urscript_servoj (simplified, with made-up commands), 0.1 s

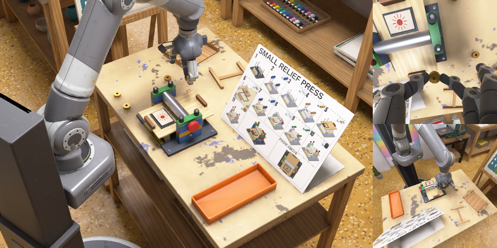R joints 13 28 12 102 -23 58 -65, 605 -27 150, 1 0 -100, 61 79 1, 21, tips 0 -24 175, 30 99 175, 0 20 177, -30 99 175. Torso joints 779. Base. Camera -530 -834 1305, 57 41 -71, 58 -81 0
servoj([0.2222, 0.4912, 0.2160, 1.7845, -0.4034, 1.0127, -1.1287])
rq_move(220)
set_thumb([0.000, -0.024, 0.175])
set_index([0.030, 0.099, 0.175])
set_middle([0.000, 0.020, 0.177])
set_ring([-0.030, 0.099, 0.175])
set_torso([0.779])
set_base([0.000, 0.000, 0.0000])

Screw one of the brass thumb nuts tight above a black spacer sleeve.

servoj([0.3463, 0.4263, 0.2905, 1.8501, -0.4263, 1.0365, -1.5161])
rq_move(245)
set_thumb([0.000, -0.016, 0.173])
set_index([0.030, 0.098, 0.175])
set_middle([0.000, 0.006, 0.173])
set_base([0.000, 0.000, -0.0005])
